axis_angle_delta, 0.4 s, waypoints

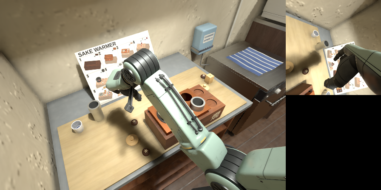R 433 -469 207, -23 -33 -91, 83 -55 -1, 55, tips 19 6 149, 19 107 150, 8 53 89, -13 48 80. Base. Camera 391 -29 651, -3 -69 -72, -99 11 -7

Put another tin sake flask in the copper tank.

position: 15.7 -2.6 -2.9; rotation: -0.01 -0.05 1.00 16.5; gripper: 5.5; thumb: 0.0 0.0 0.0; index: 0.0 0.0 0.0; middle: 0.0 0.0 0.0; ring: 0.0 0.0 0.0
base: 0.0 0.0 0.0
